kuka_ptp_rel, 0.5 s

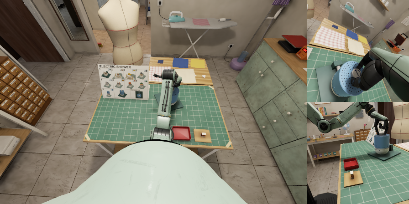R joints 6 28 91 -15 -85 22, 734 -108 1056, -1 0 -100, 85 -52 0, 20, tips 21 29 149, 20 83 150, 8 52 79, -14 50 72. Torso joints 780. Camera 102 3 1750, 58 3 -81, 5 -100 0

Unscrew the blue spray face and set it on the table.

PTP_REL {A1 8.70, A2 2.12, A3 -3.90, A4 28.75, A5 1.04, A6 -42.97}
GRIP(4.9)
SET_middle({middle_x 0.0, middle_y 1.0, middle_z -2.1})
SET_ring({ring_x 0.0, ring_y 0.9, ring_z -2.3})
